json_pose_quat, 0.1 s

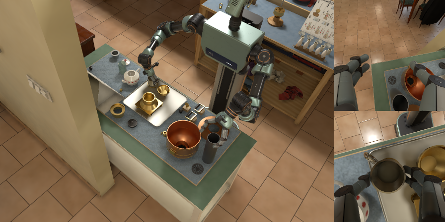R 301 -405 71, -25 5 -97, 21 98 0, 60, tips 0 -42 146, 12 35 146, -12 35 146. L 663 280 436, 69 -18 -70, -25 -97 0, 89, tips 0 54 146, 12 -52 147, -12 -52 147. Base. Camera 1421 590 1664, -48 -37 -80, -64 77 4
{"right": {"position": [0.301, -0.405, 0.071], "rotation": [0.131, -0.105, -0.986, -0.013], "gripper": 0.060, "thumb": [0.000, -0.042, 0.146], "index": [0.012, 0.035, 0.146], "middle": [-0.012, 0.035, 0.146]}, "left": {"position": [0.663, 0.280, 0.436], "rotation": [0.047, 0.915, -0.120, 0.381], "gripper": 0.089, "thumb": [0.000, 0.054, 0.146], "index": [0.012, -0.052, 0.147], "middle": [-0.012, -0.052, 0.147]}, "base": [0.000, 0.000, 0.000]}

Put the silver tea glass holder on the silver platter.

{"right": {"position": [0.301, -0.405, 0.068], "rotation": [0.130, -0.106, -0.986, -0.013], "gripper": 0.045, "thumb": [0.000, -0.023, 0.143], "index": [0.012, 0.020, 0.143], "middle": [-0.012, 0.019, 0.143]}, "left": {"rotation": [0.048, 0.916, -0.119, 0.381]}}
